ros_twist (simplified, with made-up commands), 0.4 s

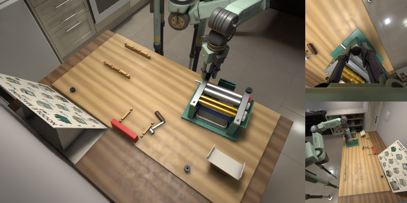R 620 131 157, 0 1 -100, -44 90 1, 30. Base. Camera 1196 -11 795, -54 -9 -83, -12 99 -3

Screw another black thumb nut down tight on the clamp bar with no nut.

twist: {linear: {x: 0.001, y: 0.001, z: 0.000}, angular: {x: 0.00, y: 0.00, z: 1.63}}
gripper: {position: 0.000}
cmd_vel: {linear: {x: 0.000, y: 0.000}, angular: {z: 0.000}}
